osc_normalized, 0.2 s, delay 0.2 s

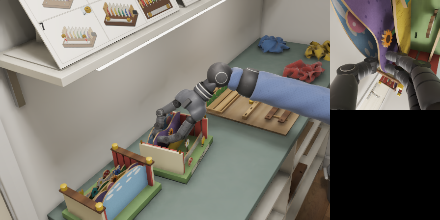R 925 -597 938, 74 2 -68, -46 75 -48, 4, tips 0 -17 178, 15 10 177, -15 10 177. Base. Camera 1041 322 1595, -12 -84 -52, -98 19 -7

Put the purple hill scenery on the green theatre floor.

[-0.004, 0.003, -0.008, 0.000, 0.000, 0.000, 1.00, 0.000, -0.027, 0.013, 0.000, 0.013, 0.006, 0.000, 0.019, 0.008, 0.000, 0.000, 0.000]
